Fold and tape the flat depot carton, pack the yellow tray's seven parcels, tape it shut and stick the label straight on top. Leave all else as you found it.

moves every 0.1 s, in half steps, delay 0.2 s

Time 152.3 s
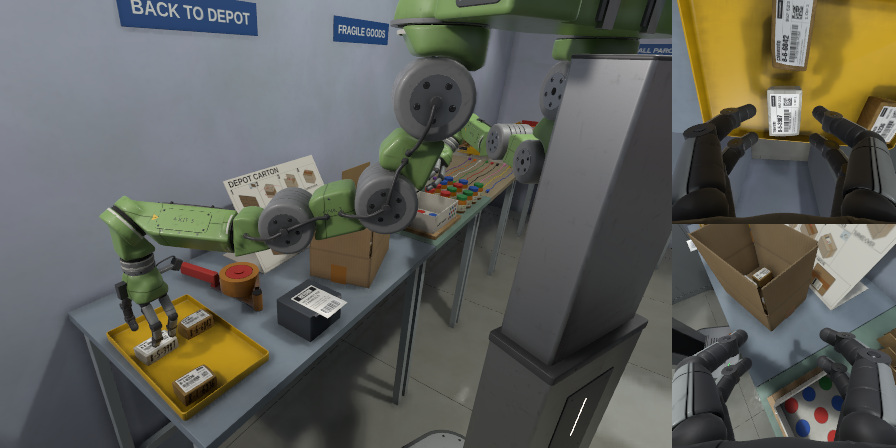C524 R574597561436571471458500591080t519452647i518548647m482548647r482452646e619550502 L405638410500600500583500444061t518538646i518462647m482462647r482539647e482567402

L503522501t500495500i500505500m500505500r500495500
L502510499t500495500i500505500m500505500r500495500
Lt500495500i500505500m500505500r500495500
L502498499t500499500i500501500m500501500r500499500
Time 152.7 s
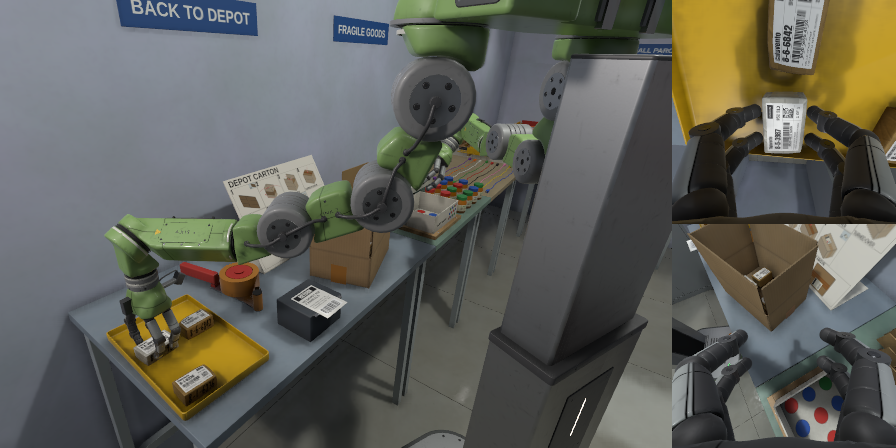C524 R574597561436571471458500591080t519452647i518548647m482548647r482452646e619550502 L405646410500600500583500445049t518532647i518467647m482467647r482533647e481569402

Lt500497499i500506499m500506499r500494499
Lt500493498i500512497m500511497r500489497
Lt500490497i500515496m500515496r500485496
hold
Lt500491498r500487497
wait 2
L503496498
hold
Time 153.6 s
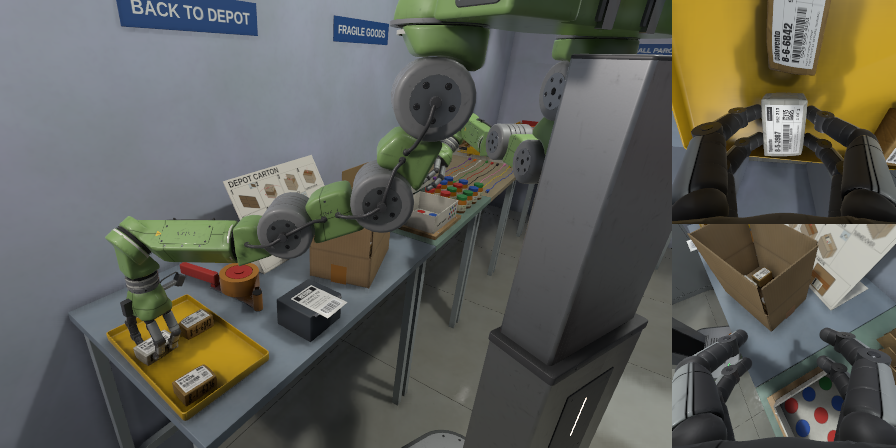C524 R574597561436571471458500591080t519452647i518548647m482548647r482452646e619550502 L405646410500600500583500445044t518529646i518470646m482470646r482530646e481569402

hold
hold
L503466501
L505432504500502500500
L512406521500514500500
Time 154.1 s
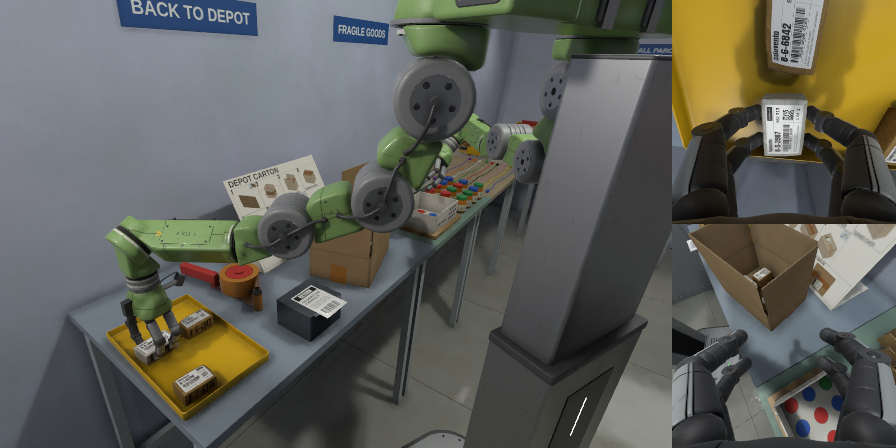C524 R574597561436571471458500591080t519452647i518548647m482548647r482452646e619550502 L405646410500600500583500445044t518530646i518470646m482470646r482530646e481569402

L524396539501526497500e515482517
L532392553501532497500
L534396559501536497500
L537400564501538497500
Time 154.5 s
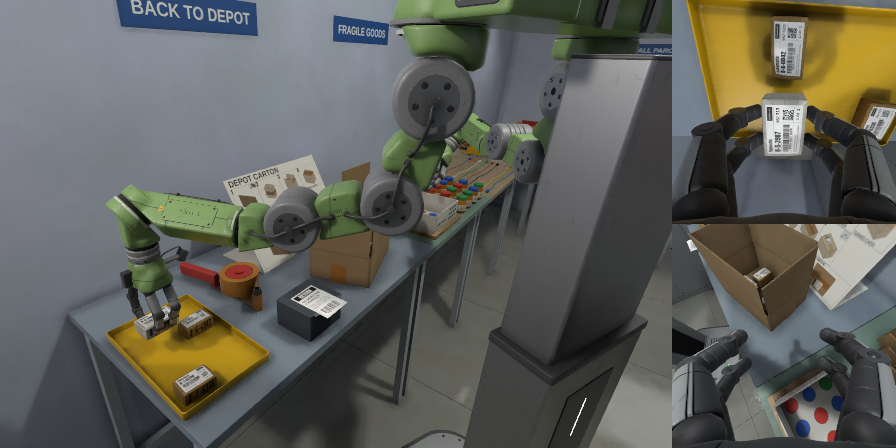C524 R574597561436571471458500591080t519452647i518548647m482548647r482452646e619550502 L408629415499600501578501437044t518530646i518470646m482470646r482530646e485566404

L539404565501540497500
L544410569501544497500
L551418572501546497500
L558432577501548497500
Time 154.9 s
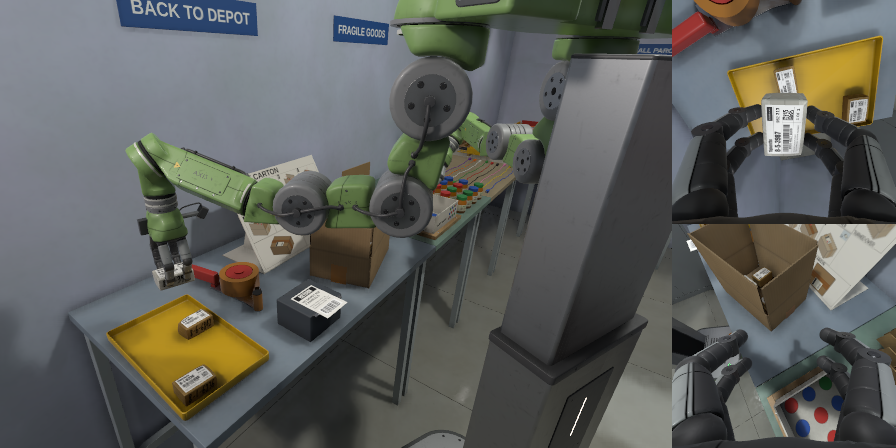C524 R574597561436571471458500591080t519452647i518548647m482548647r482452646e619550503 L415608428500600501558501418044t518530646i518470646m482470646r482530646e489560408

L563442581501548497500
L568454585501550497500
L572466587501552497500
L574476586501552497500
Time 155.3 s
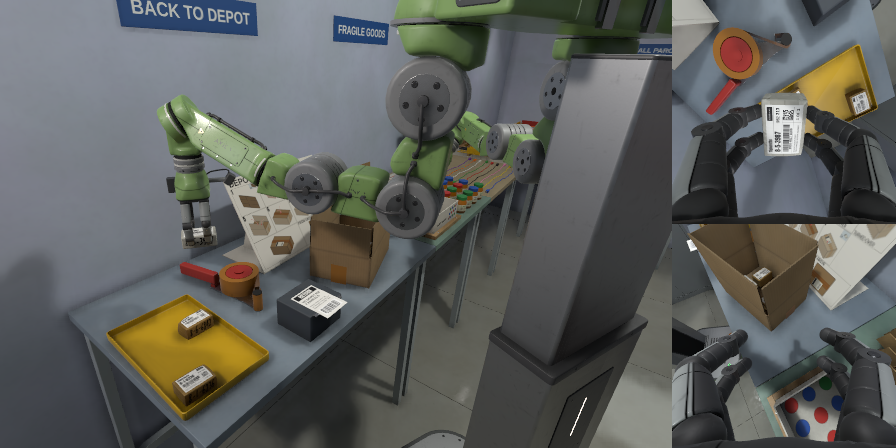C524 R574597561436571471458500591080t519452647i518548647m482548647r482452646e619550502 L427593444501600501527500404044t518530646i518470646m482470646r482530646e494552414

L575482585501552497500
L580488585501552497500
L580490582502552499500
L581492579502552499500
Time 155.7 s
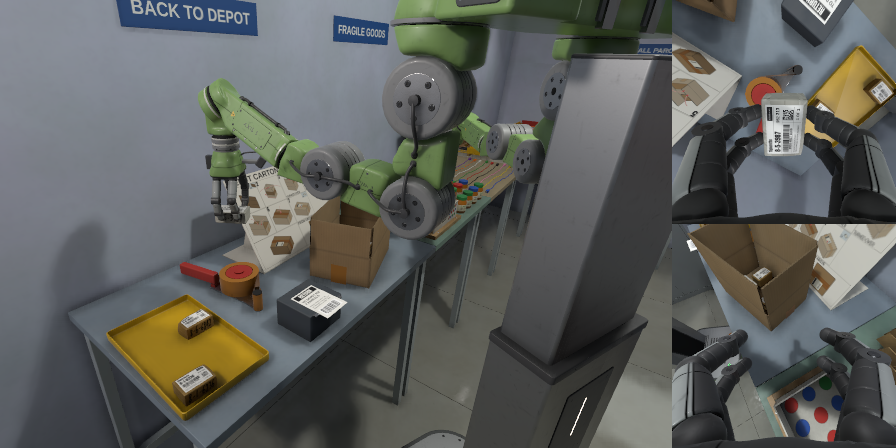C524 R574597561436571471458500591080t519452647i518548647m482548647r482452646e619550502 L442587463502600500489500401044t518530646i518470646m482470646r482530646e501549420

L583494578502552499500
L584496577501550497500
L585498575501550497500
L586500572502552499500
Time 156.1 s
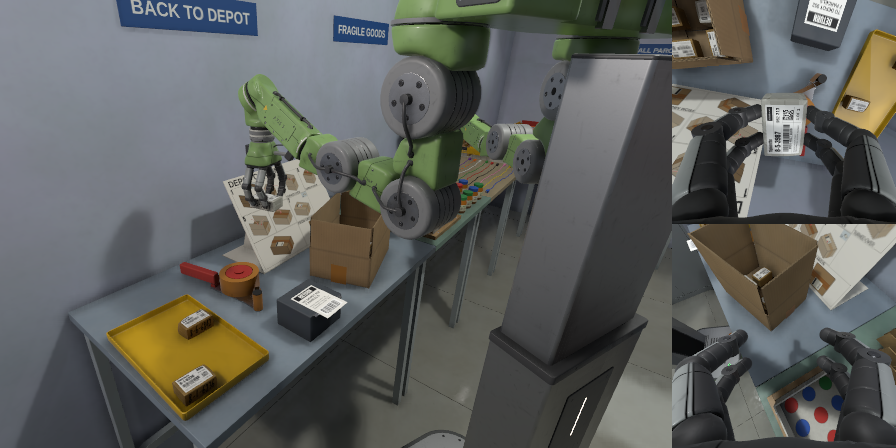C524 R574597561436571471458500591080t519452647i518548647m482548647r482452646e619550502 L459586480502600500452500412044t518530646i518470646m482470646r482530646e508548427

L587502571502552499500
L591502569502552499500
L592504566502552499500e526498536
L591508562502552499500e528494534
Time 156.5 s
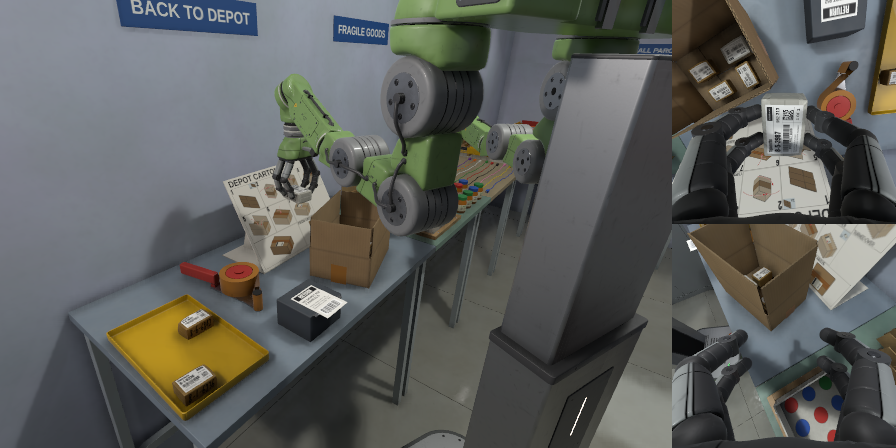C524 R574597561436571471458500591080t519452647i518548647m482548647r482452646e619550502 L478586497502600499423501436044t518530646i518470646m482470646r482530646e514548434

L592510559503554501500e531490532
L594510558504554500500
L593512556503556498500
Re499502503 L594514551502558499500e533502539
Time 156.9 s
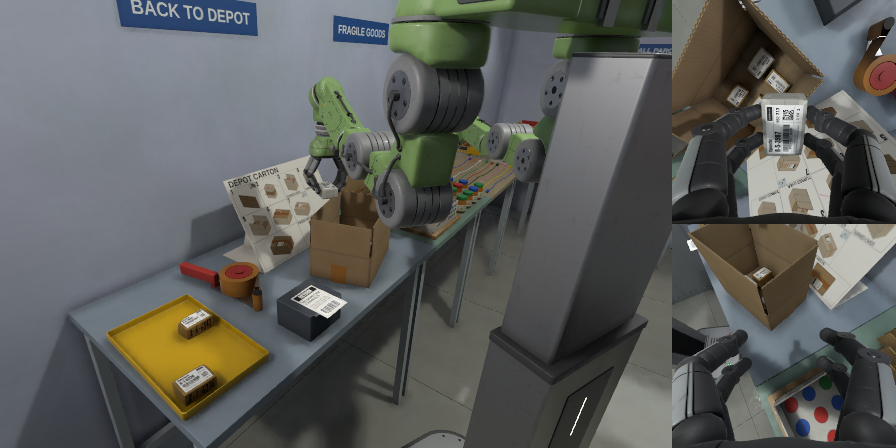C524 R574597561436571470458500591080t519452647i518548647m482548647r482452646e619550502 L498588511501600498404501471044t518530646i518470646m482470646r482530646e521546441

L593518549503556501500
L586538541503552501500
L574560533503546501500
L544588518503528501500
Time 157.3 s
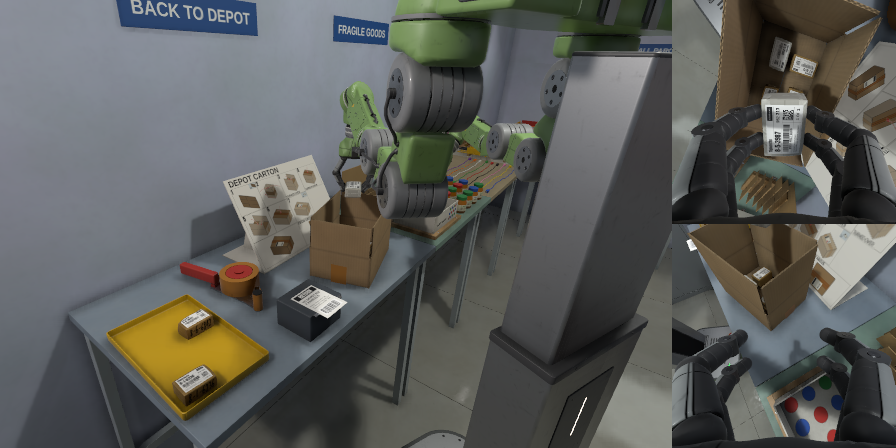C524 R574597562436571471458500591080t519452647i518548647m482548647r482452646e619550502 L518591523501600499401501512044t518530646i518470646m482470646r482530646e528547449

L515612505
L498622497
L494620494
L495606496
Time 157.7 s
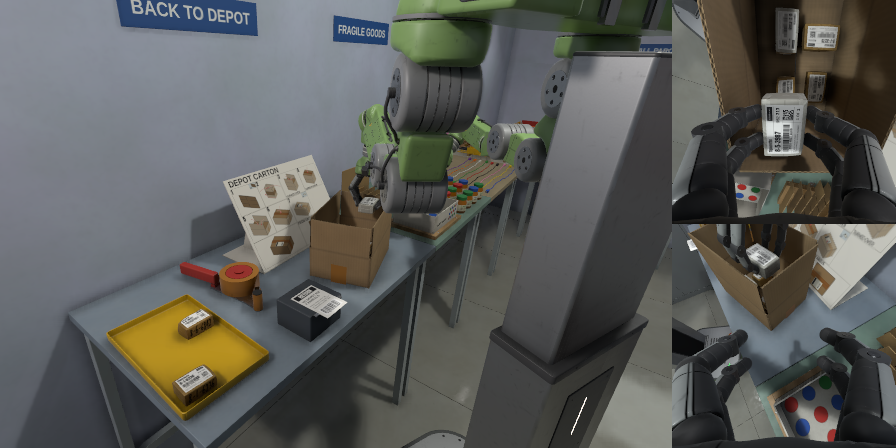C524 R574597562435570471458500591080t519452647i518548647m482548647r482452646e619550502 L529609528500600499406500535044t518530646i518470646m482470646r482530646e533557452

L498590497
L498564497
L497538495
L497516495502500499500
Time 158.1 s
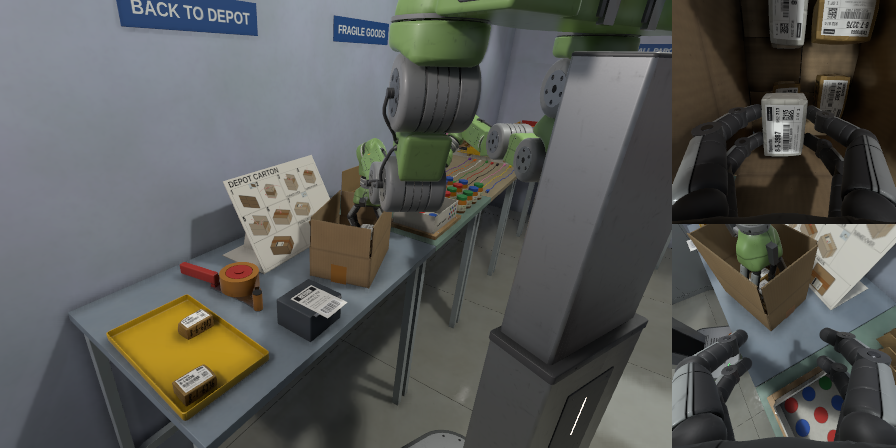C524 R574597561436571471458500591080t519452647i518548647m482548647r482452646e619550502 L529632528500600499406500534044t518530646i518470646m482470646r482530646e533566451

L497504495
hold
hold
hold
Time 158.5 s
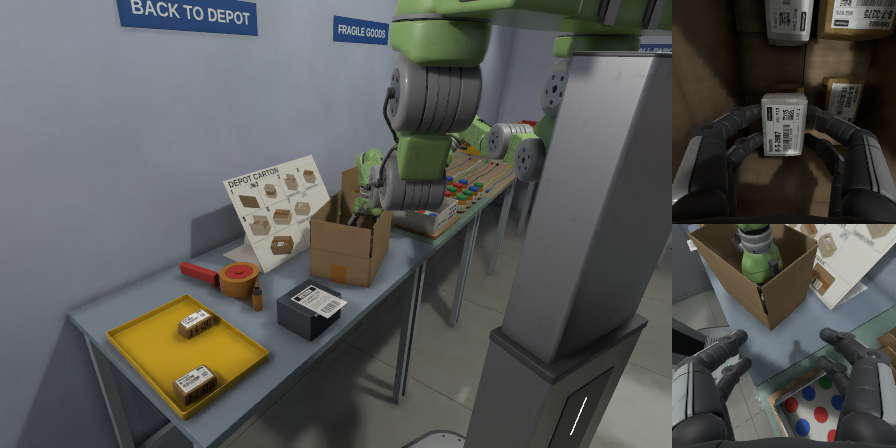C524 R574597561435570471458500591080t519452647i518548647m482548647r482452646e619550502 L529638528500600499406501535044t518530646i518470646m482470646r482530646e533567451

hold
L498498497
L497500495
hold
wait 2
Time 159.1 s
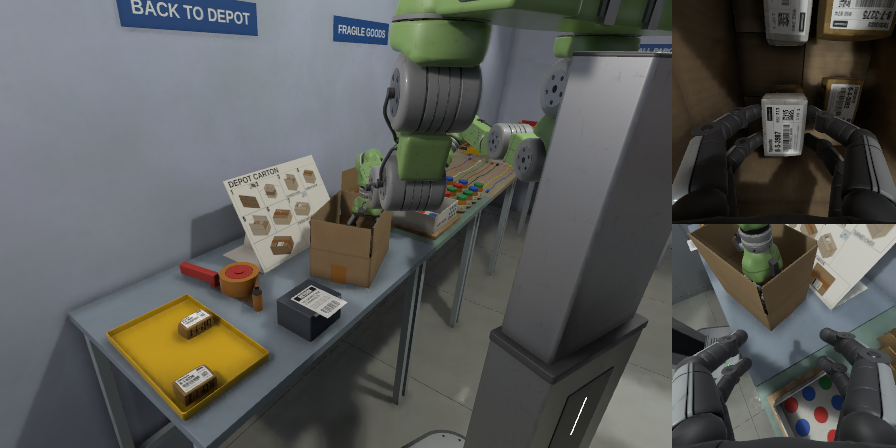C524 R574597561435570470458500591080t519452647i518548647m482548647r482452646e619550502 L528638528500600500406500534044t518530646i518470646m482470646r482530646e532567451

Lt500495499i500507499m500507499r500493499
Lt500501500i500501500m500501500r500499500
Li500499500m500499500r500501500
Lt500501500i500498500m500499500r500502500
L498494497t500502500i500498500m500498500r500502500
L498484497t500503500i500498500m500497500r500502500
L495456499t500506500i500495500m500494500r500506500
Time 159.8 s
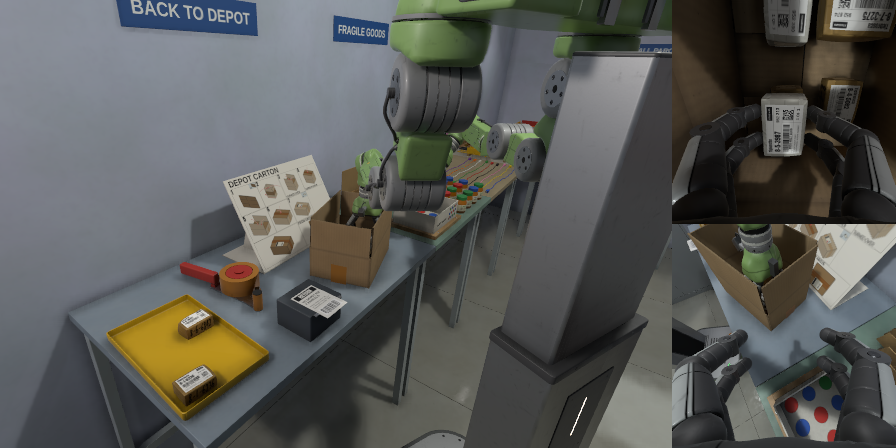C524 R574597561436571471458500591080t519452647i518548647m482548647r482452646e619550502 L528638527500600500406500534048t518532646i518468647m482468646r482532647e532567451

L491426501m500495500r500505500
L489396502
L488378500
L489370497500498500500
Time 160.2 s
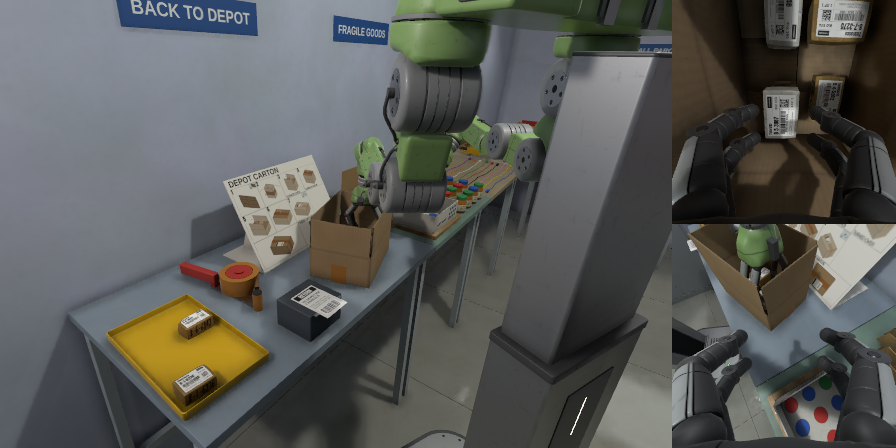C524 R574597561435570470458500591080t519452647i518548647m482548647r482452646e619550502 L527627528500600500406500534058t518537646i518463647m482463646r482537647e532565450

L485374495498492501500
L456410485497470499500
L423452474499450498500
L402484461499440498500
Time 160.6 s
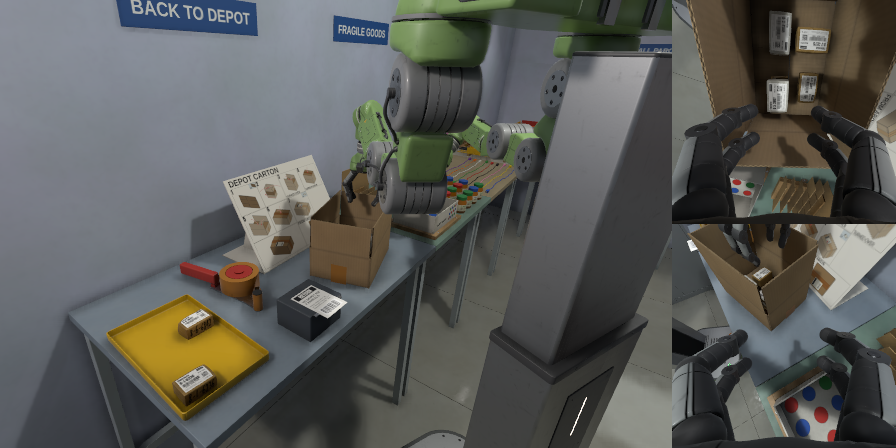C524 R574597561435570470458500591080t519452647i518548647m482548647r482452646e619550502 L524600528500600501405500530059t518538646i518463647m482462646r482537647e531554451

L397496450498438501500
L401500441498440501500e461508470
L405498436500442500500
L408498429500444500500
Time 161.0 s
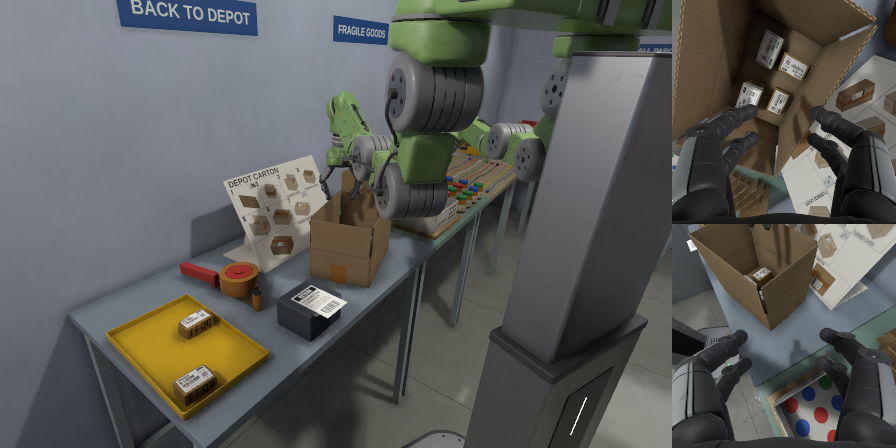C524 R574597561436570470458500591080t519452647i518548647m482548647r482452646e619550502 L503597520501600500401501486059t518538646i518463646m482462646r482537647e523550447

L408498422498448501500
L412500417498452501500
L413498415498452501500
L416498411498452501500
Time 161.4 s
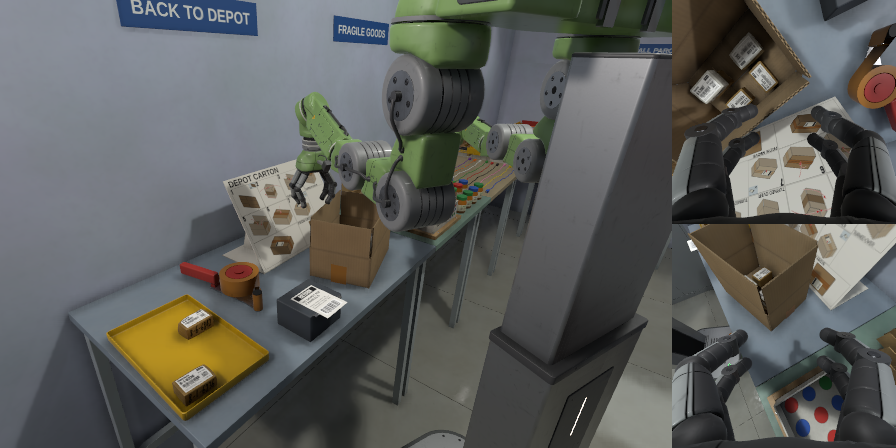C524 R574597561435570470458500591080t519452647i518548647m482548647r482452646e619550502 L483597505501600500414501448059t518538646i518463646m482462646r482537647e517551438

L421498408500454500500
Re499498503 L426500405500454500500e481516460
L428500401498454501500e483518461
L432502396498454501500
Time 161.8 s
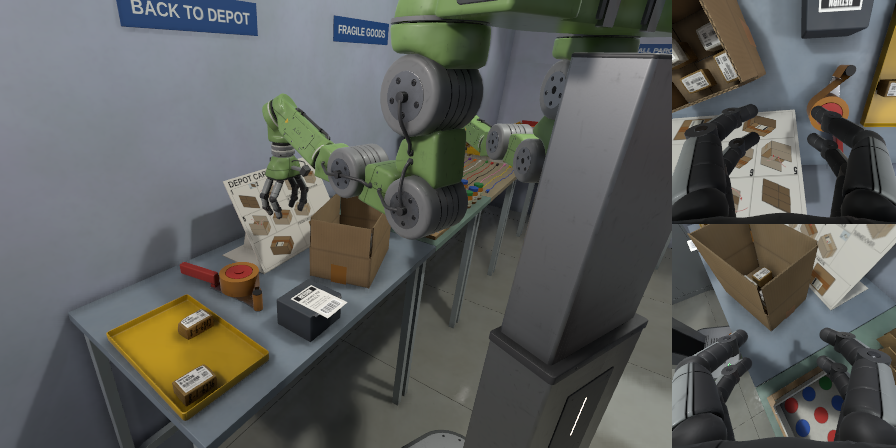C524 R574597561435570470458500591080t519452647i518548647m482548647r482452646e619550502 L466597486501600501437501422059t518538646i518463646m482462646r482537647e512551428

L437500396498456501500
L442504393498456501500
L447504389498458501500
L450504387498458501500
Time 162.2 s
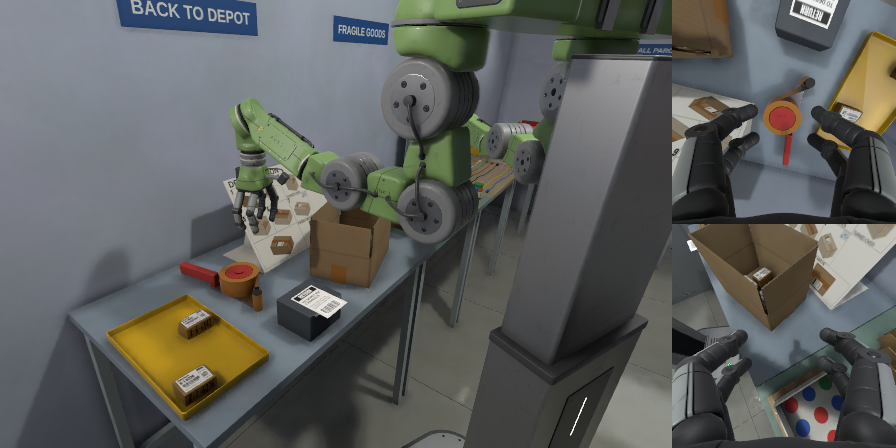C524 R574597561436571470458500591080t519452647i518548647m482548647r482452646e619550502 L451597465501600501467501406059t518538646i518463647m482462646r482537647e510553418

L452506386498456501500
L455510387498456501500
L460514384498456501500
L468520386500456500500
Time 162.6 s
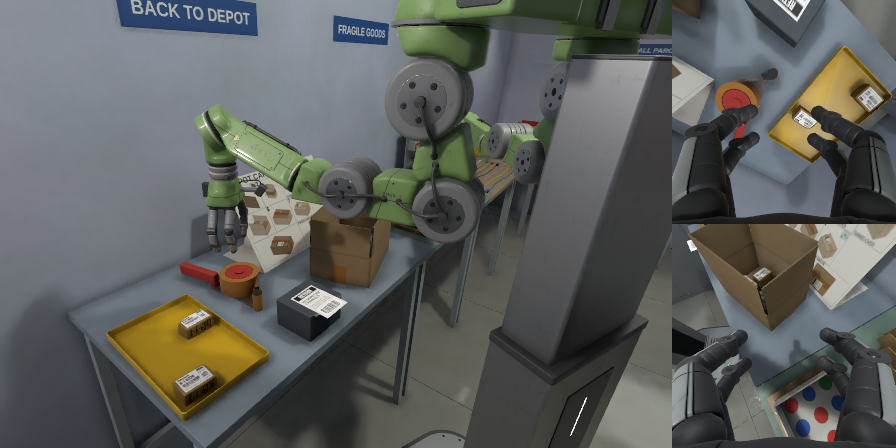C524 R574597561436571471458500591080t519452647i518548647m482548647r482452646e619550503 L440599441500600501499501400059t518538646i518463647m482462646r482537647e509554410

L474528385498454501500
L484538388498452501500
L492546390498452501500
L500552392498452501500
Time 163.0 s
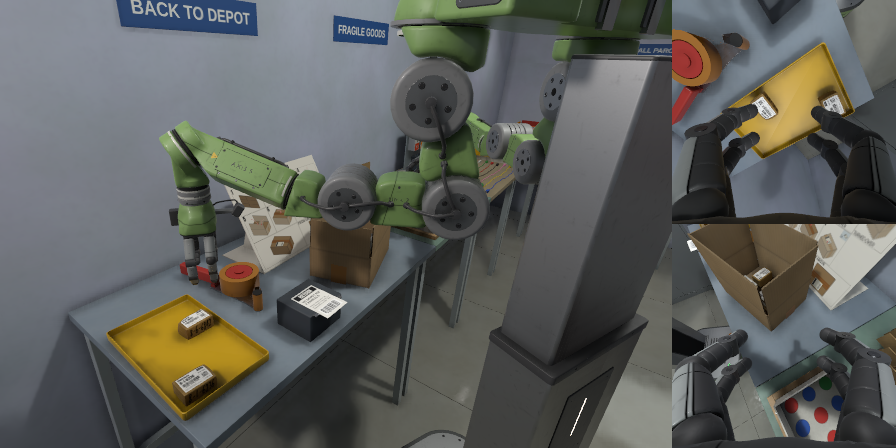C524 R574597561436571471458500591080t519452647i518548647m482548647r482452646e619550503 L433604416500600501532501405059t518538646i518463647m482462646r482537647e507555403

L507560395498454501500
L513572406498456501500
L514580419498462501500
L508582448498476501500
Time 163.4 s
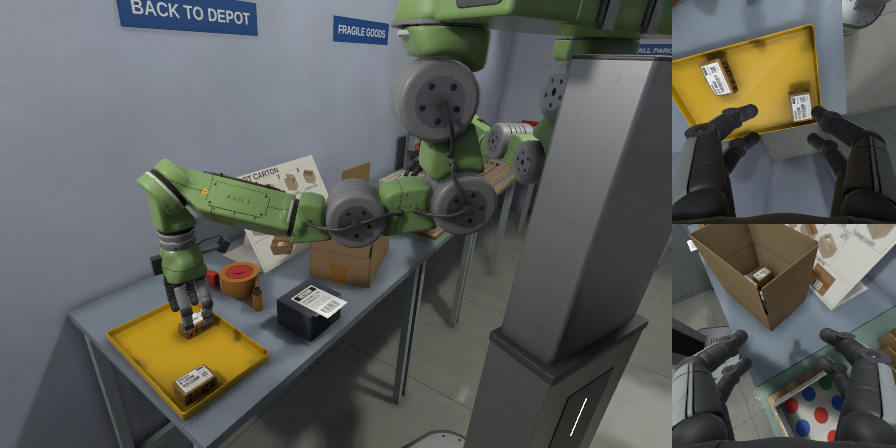C524 R574597561436571471458500591080t519452647i518548647m482548647r482452646e619550503 L433616394500600501563501422059t518538646i518463646m482462646r482537647e509560396

L503574477498490501500
L501546495
hold
hold
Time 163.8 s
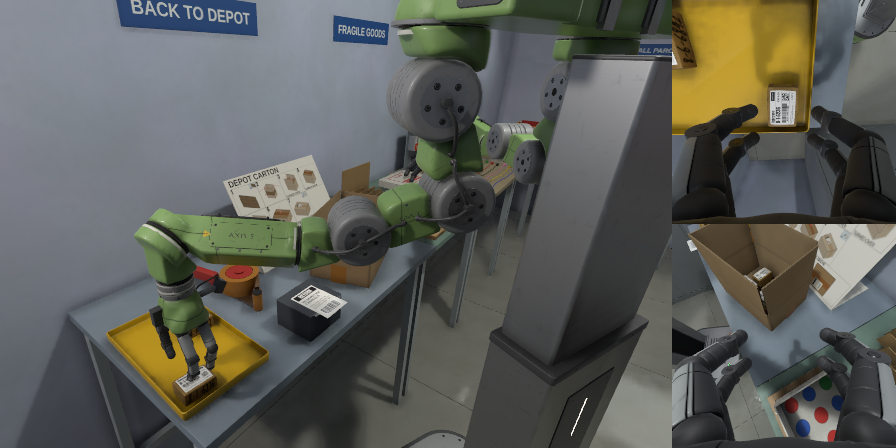C524 R574597561436571471458500591080t519452647i518548647m482548647r482452646e619550503 L435632385500600501574500433059t518538646i518463647m482462646r482537647e511567393

L503498501
hold
L500500500
L500514500
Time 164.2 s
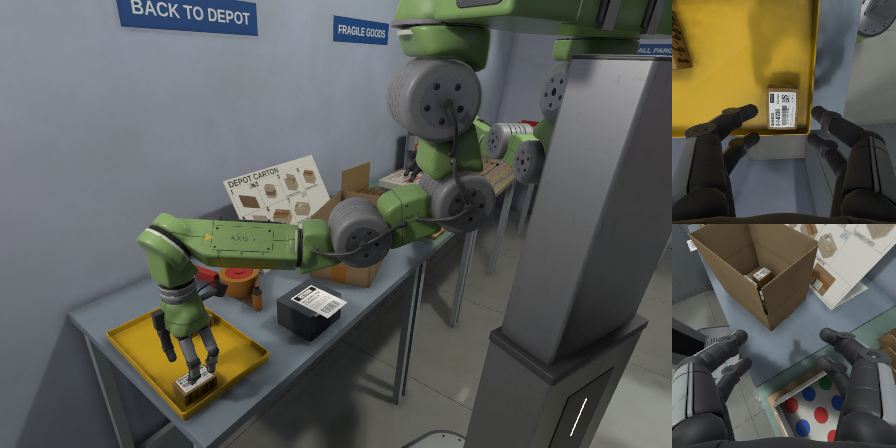C524 R574597561436571471458500591080t519452647i518548647m482548647r482452646e619550503 L435633385500600500574500433059t518538646i518463647m482462646r482537647e511568394

L501536502500498500500
L501550502
L501550502
L502540499
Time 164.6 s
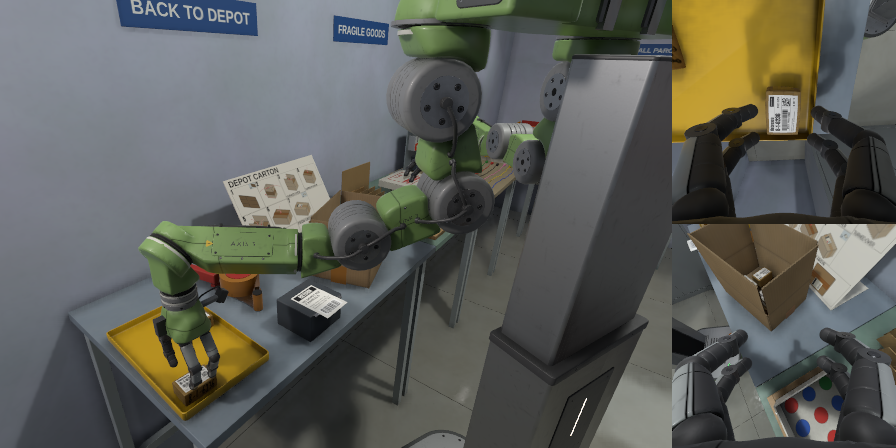C524 R574597561436571471458500591080t519452647i518548647m482548647r482452646e619550503 L435638385500600500574500433059t518538646i518463647m482462646r482537647e511569394

L502530499
L502518499
hold
hold
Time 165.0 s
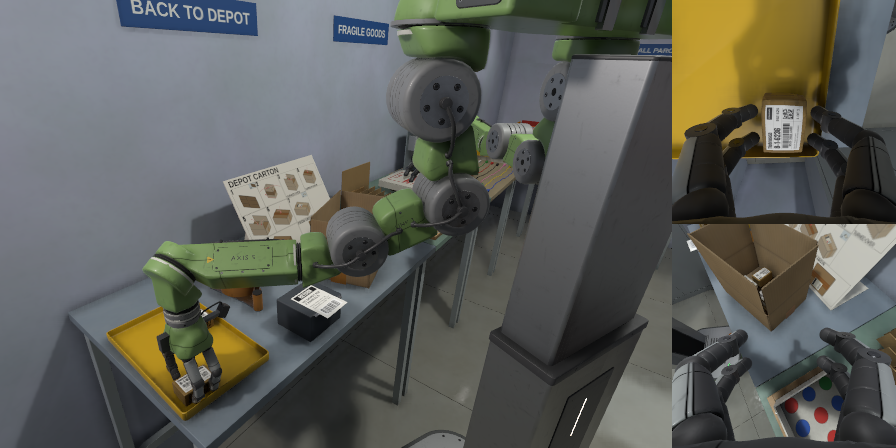C524 R574597561436571471458500591080t519452647i518548647m482548647r482452646e619550503 L435646385500600500575500433058t518537646i518463647m482462646r482537647e510572394

hold
Lt500495500i500505500m500505500r500495500
hold
Li500505500m500505500r500495500
Lt500495500i500505500m500505500r500495500
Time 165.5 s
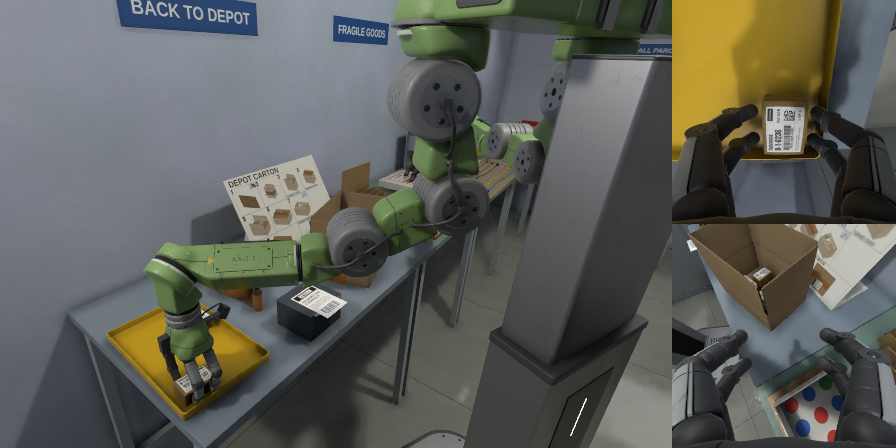C524 R574597561436571471458500591080t519452647i518548647m482548647r482452646e619550503 L435647385500600500574500433057t518536646i518463647m482463646r482536647e510573394

Li500505500m500505500r500495500
Lt500500501i500501500m500501500r500499500
Lt500497499i500506499m500506499r500494499
Lt500493498i500511497m500511497r500489497
Lt500490498i500515497m500514497r500486497
Lt500491498i500514497r500486497
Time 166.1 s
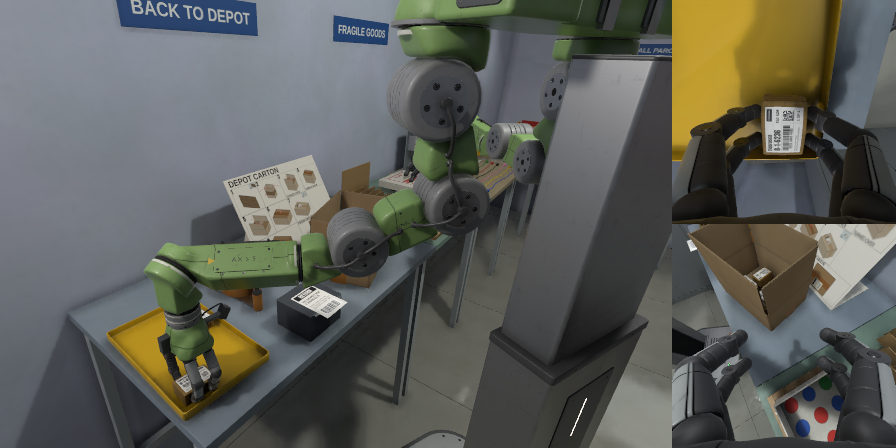C524 R574597561436571471458500591080t519452647i518548647m482548647r482452646e619550503 L435647385500600500575500433046t518531646i518469646m482469646r482531647e511573394

Li500513497
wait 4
L502500499
hold
hold
L503468501
L502434503
L498406520500504504500
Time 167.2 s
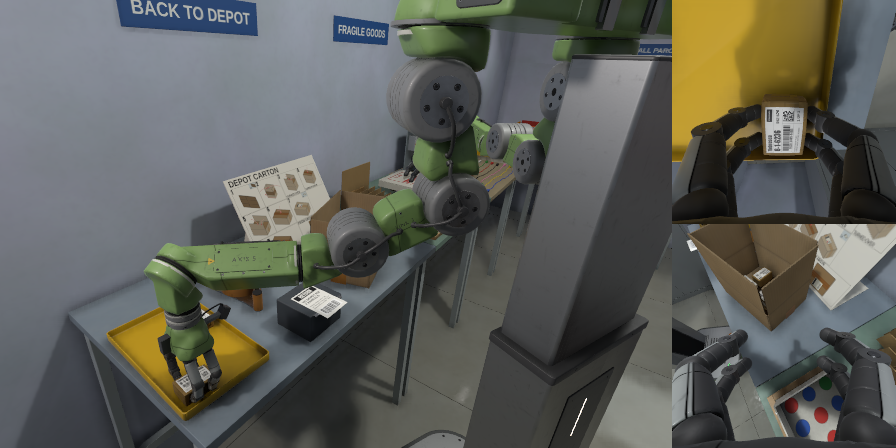C524 R574597561436571471458500591080t519452647i518548647m482548647r482452646e619550503 L435646385500600500575500433045t518530646i518470646m482470646r482530646e511573394

L492394537501508509500
L491388550502512511500e512474512
L489386558503512512500e506488513
L488388561501512513500
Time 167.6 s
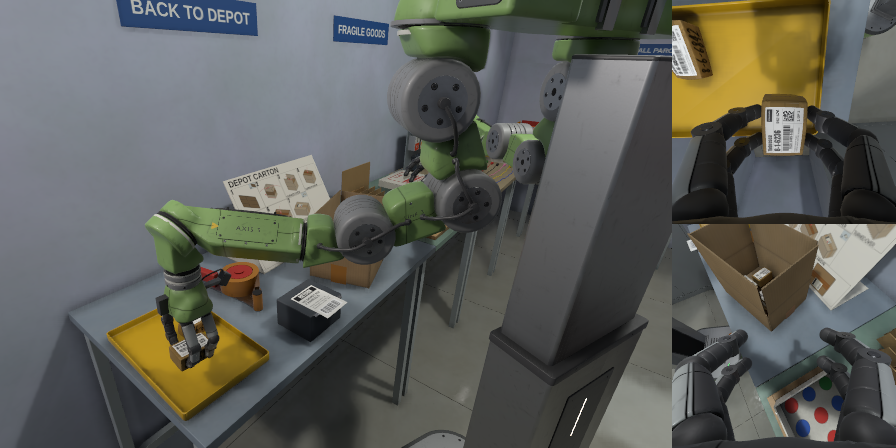C524 R574597561436571471458500591080t519452647i518548647m482548647r482452646e619550503 L434626391495600500572504430045t518530646i518470646m482470646r482530646e513567395

L488390561503512512500
L491390562503514512500
L493394565503514512500
L498400574503514510500
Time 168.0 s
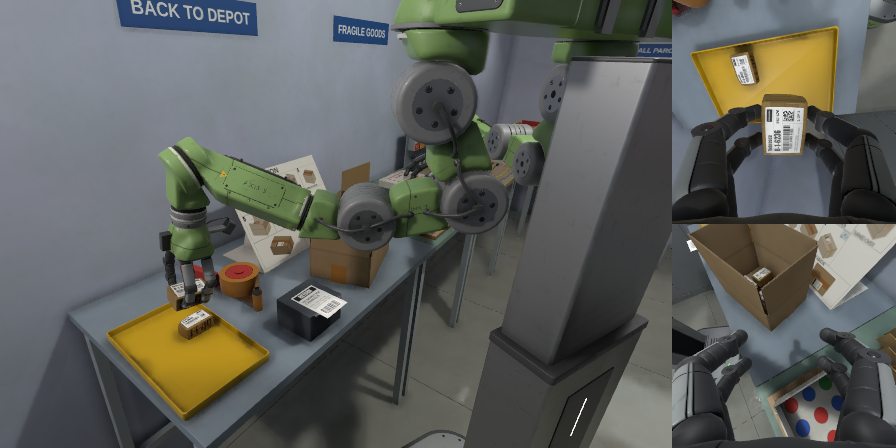C524 R574597561436571471458500591080t519452647i518548647m482548647r482452646e619551503 L431603404485599502564511424045t518530646i518470646m482470646r482530646e514562398

L504406584503516510500
L512420593502518508500
L521432600503518505500
L528446607504518502500
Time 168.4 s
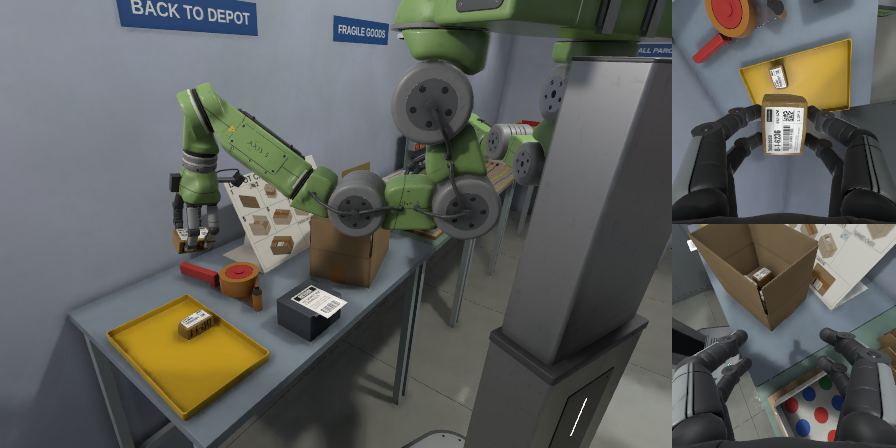C524 R574597561436571471458500591080t519452647i518548647m482548647r482452646e619551503 L431583421478597506554517418045t518530646i518470646m482470646r482530646e511558401

L534458610505520501500
L540470612504520500500
L544478611503520498500
L547484612503520498500
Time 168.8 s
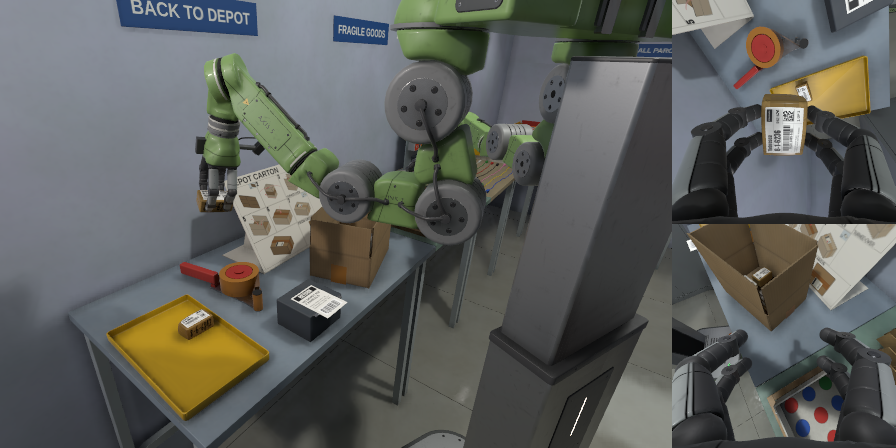C524 R574597561436571471458500591080t519452647i518548647m482548647r482452646e619551503 L437572445477597511542520411045t518530646i518470646m482470646r482530646e509555409

L549486611502520496500e497484546
L553488611501520495500e495484550
L558492607499522494500e497484553
L563496604496522493500
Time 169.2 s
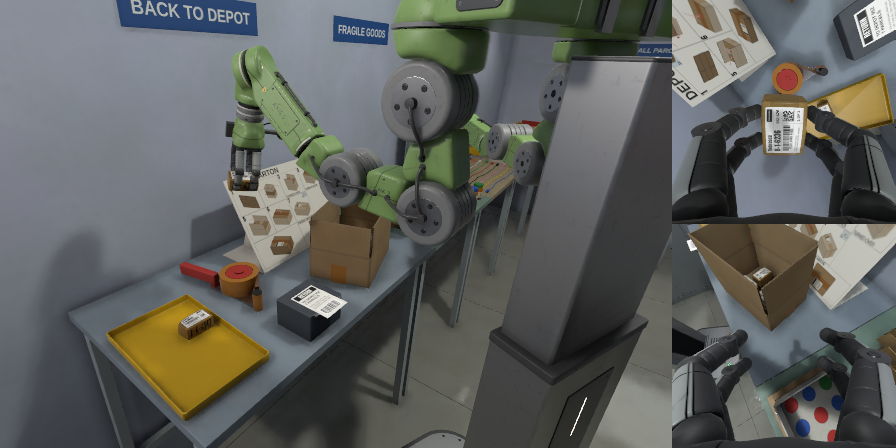C524 R574597561436571471458500591080t519452647i518548647m482548647r482452646e619550502 L447569469481597514529520406045t518530646i518470646m482470646r482530646e509551418

L568498601496522493500
L573502596493522492500
L576504594492522491500
L579510592490522492500
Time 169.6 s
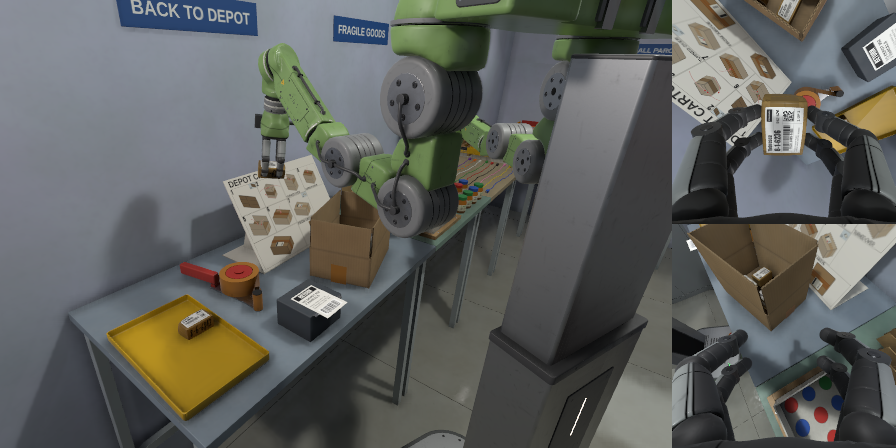C524 R574597561436571471458500591080t519452647i518548647m482548647r482452646e619550502 L461568492488598513515515402045t518530646i518470646m482470646r482530646e509546429

L582516586490522492500
L587524581490524492500
Re499502503 L588532575493526492500e523482554
L589544565494526494500e528498546
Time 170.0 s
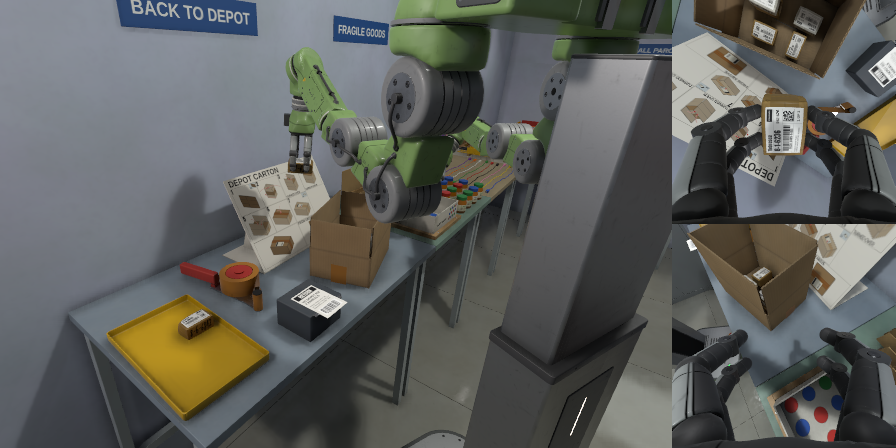C524 R574597561436571471458500591080t519452647i518548647m482548647r482452646e619550502 L479571512495600505499505400045t518530646i518470646m482470646r482530646e512540442

L588552556495526496500
L589564547498526497500
L587570539501526497500
L571590525502522499500
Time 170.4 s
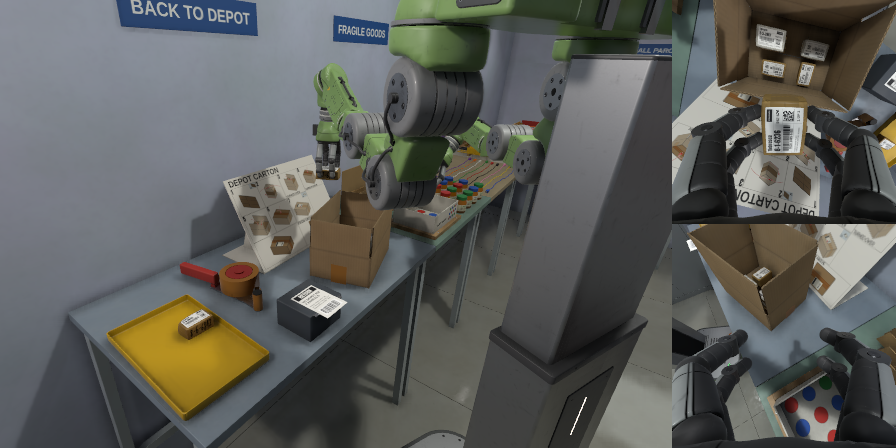C524 R574597561436571471458500591080t519452647i518548647m482548647r482452646e619551502 L499581526500600500480500402045t518530646i518470646m482470646r482530646e518539453

L550604514503516501500
L525618503
L508622498502502499500
L495622496
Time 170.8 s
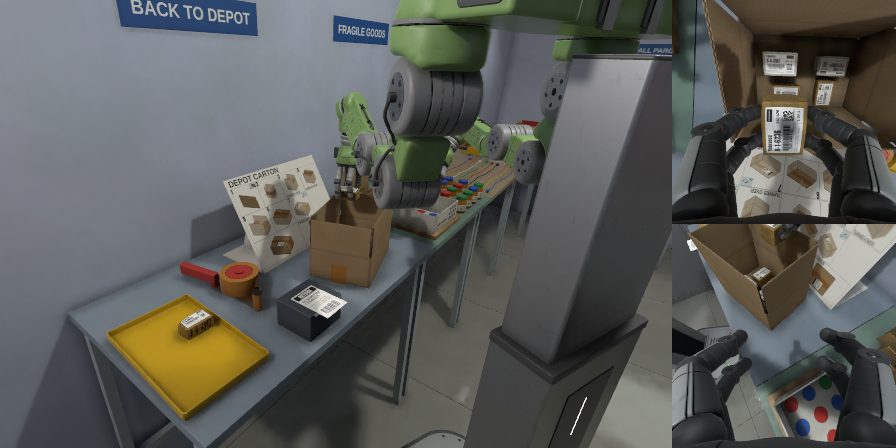C524 R574597561435571471458500591080t519452647i518548647m482548647r482452646e619551502 L513601531500600500466500406045t518530646i518470646m482470646r482530646e525550456

L491616496
L486602499
L482582501
Re500498504 L486558499e492522507
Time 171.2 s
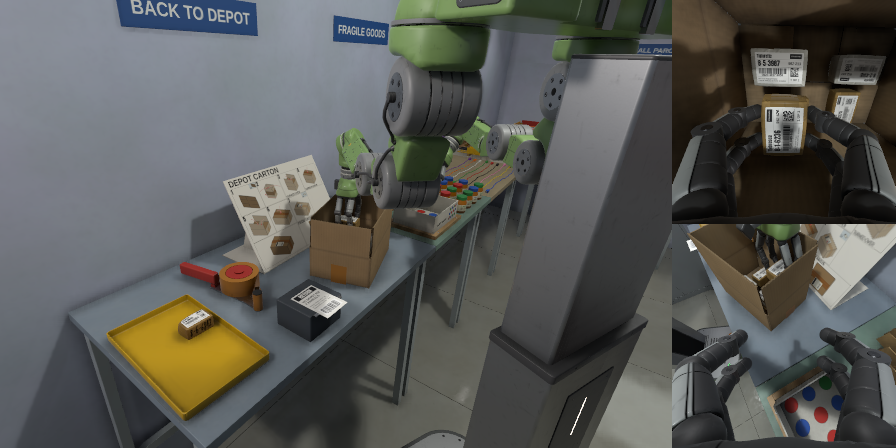C524 R574597561436571471458500591080t519452647i518548647m482548647r482452646e619551502 L513627531500600499466499406045t518530646i518470646m482470646r482530646e526561455

L491536496
L494518494
hold
hold
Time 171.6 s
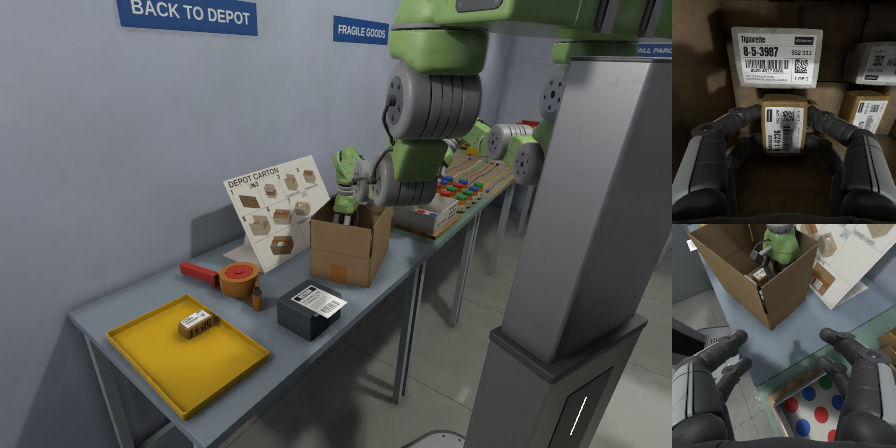C524 R574597562435570471458500591080t519452647i518548647m482548647r482452646e619551502 L511638532500600500466500406045t518530646i518470646m482470646r482530646e525565456

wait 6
L498498497t500496499i500506499m500506499r500493499
Lt500499500i500501500m500501500r500499500
Lt500501500i500499500m500499500r500501500
L500496496t500502500i500499500m500499500r500502500
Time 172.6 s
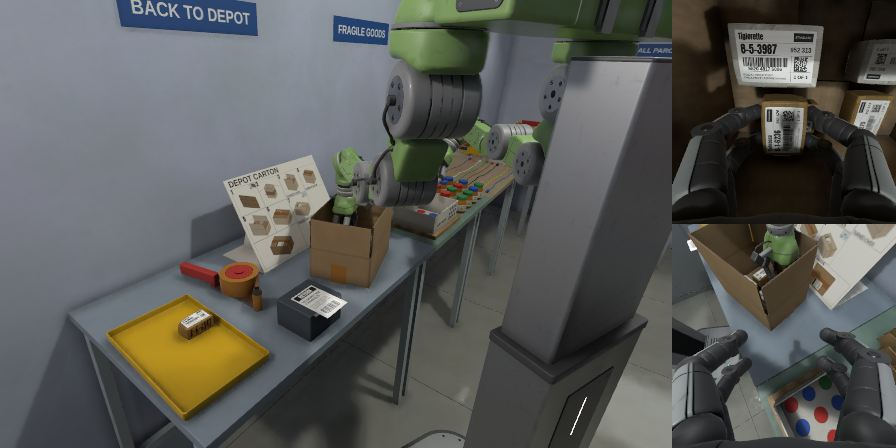C524 R574597561436571471458500591080t519452647i518548647m482548647r482452646e619550502 L510638532500600500466500406046t518531646i518469646m482469646r482531647e525566456

L500492496t500502500i500498500m500498500r500502500
L501484497t500503500i500498500m500497500r500502500
L501458497t500507500i500493500m500493500r500507500
L501428497r500507500
L500398496m500495500
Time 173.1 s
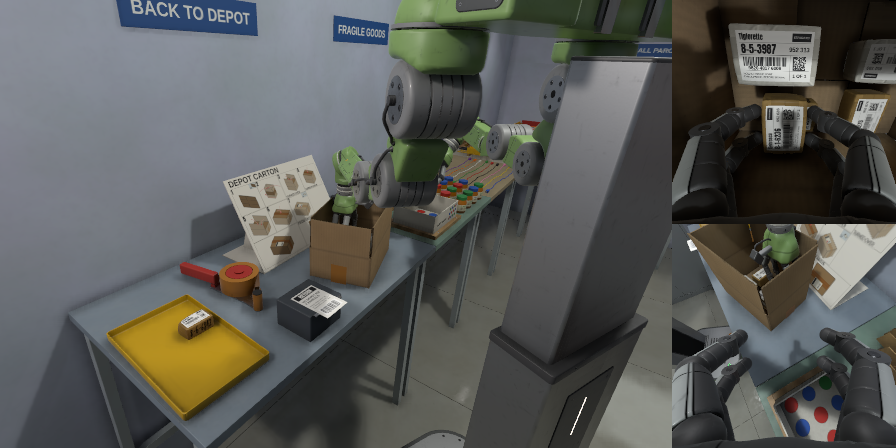C524 R574597561436570470458500591080t519452647i518548647m482548647r482452646e619550502 L510637532500600500466500406051t518533647i518467647m482467646r482533647e525566456

L500378496
L497370495t500501500
L491376489497498499500i500499500e492444507
Re499500503 L466410460497486499500e484468486
